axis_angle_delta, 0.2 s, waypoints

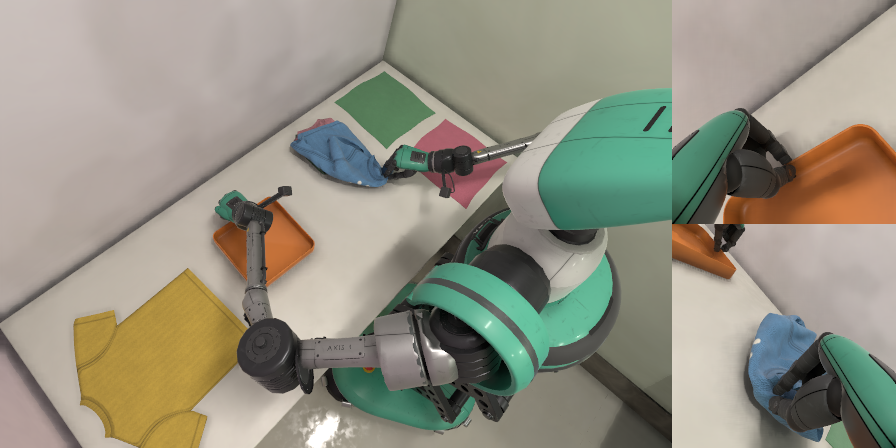R 417 -183 40, 39 16 -91, 78 47 41, 0, tips 15 35 124, 17 50 125, 6 45 63, -10 43 56, -22 42 51. L 601 215 35, 6 -7 -100, -100 5 -6, 0, tips 15 -44 124, 16 -56 125, 6 -45 62, -10 -43 56, -22 -42 51. Base. Camera 126 471 992, 26 -39 -88, -71 -69 10

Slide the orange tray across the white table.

right position: 0.0 0.0 0.0; rotation: 0.02 1.00 0.03 0.6; thumb: 0.3 3.2 -1.4; index: 0.7 -3.1 -1.8; middle: 0.0 -0.1 0.0; ring: 0.0 0.0 0.0; little: 0.1 -0.1 0.1
left position: 2.2 0.6 0.0; rotation: -0.60 -0.21 -0.77 1.4; thumb: 0.4 -2.9 -1.5; index: 0.6 2.6 -1.4; middle: 0.0 0.0 0.0; ring: 0.0 0.0 0.0; little: 0.1 0.1 0.0
base: 0.0 -0.1 0.0
